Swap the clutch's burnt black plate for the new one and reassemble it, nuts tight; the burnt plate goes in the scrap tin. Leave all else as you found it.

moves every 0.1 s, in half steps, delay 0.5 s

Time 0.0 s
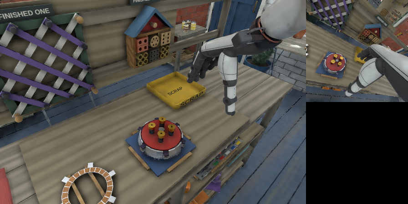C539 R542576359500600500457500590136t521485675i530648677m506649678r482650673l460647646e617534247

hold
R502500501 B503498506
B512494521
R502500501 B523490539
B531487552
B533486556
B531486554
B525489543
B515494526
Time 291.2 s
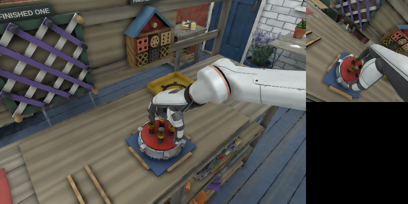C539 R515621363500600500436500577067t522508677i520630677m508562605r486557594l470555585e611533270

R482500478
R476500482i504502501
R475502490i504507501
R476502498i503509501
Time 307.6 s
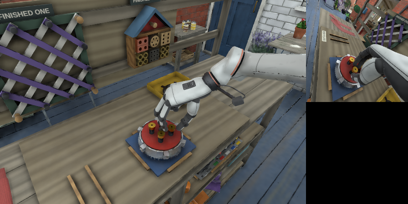C539 R521622369485599499401485499030t521541677i534592678m509592678r486557594l470555584e601533285

R501502498t500505500i500495500m500495500
R501500498500502500500t500505500i500499500m500495500
R501500498500514500500t500500499m500495500
R501500498500530500500t500499500m500495500
R501500496500548500500t501514496i498492498m500495497r500500498l501501499
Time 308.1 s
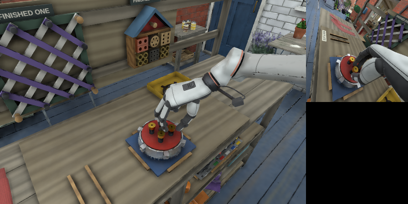C539 R522623369485599499401485499025t521544677i534590678m509590678r486557594l470555584e601533285

R501498493500560500500t503528491i497486495m499489494r500500496l501501497
R501498493503556500500t506539484i497482493m499484491r500500496l501501496
R501498496503546500500t509537485i498483494r500500496l501501496
R501498496500542500500r500500496l501501497
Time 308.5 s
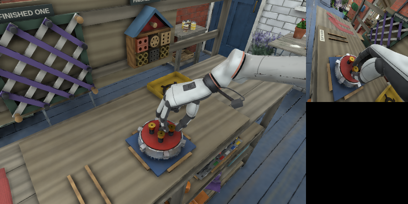C539 R522623369485599500401485506020t521546677i534588678m509585679r486557594l470555584e601533283

R500500500500486500500r500501496l501501497
Rt511535486r500501496l500501497
Ri496482493m499482491r500501496l500501497
Rm499485492r500501496l500501497
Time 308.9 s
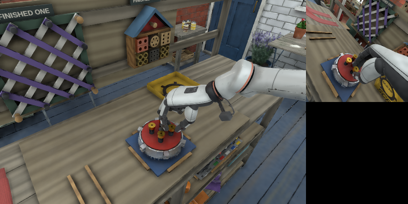C539 R522623369486599506411485544015t517549676i533585677m510585678r486557590l470556581e607533270

hold
Rt504520494i498490497m499492497r500500499l500500499
R498498496t501502500i500499500m500499500r500500502l500500501
R498496496t500499500i500501500m500501500
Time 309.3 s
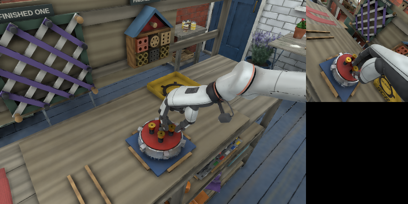C539 R522623369486599507410484541014t520549676i535586678m509583677r486558584l470558576e608533269

Rt500499500i500502500m501502500
R498492496t501499499m501502499
R497484497498498499500t501498500i500502500m501503500
R496474499498492499500t501495500i500504500m500506500r500499503l500499502
R492468501498482499500t502495500i499503500m500507500r500498504
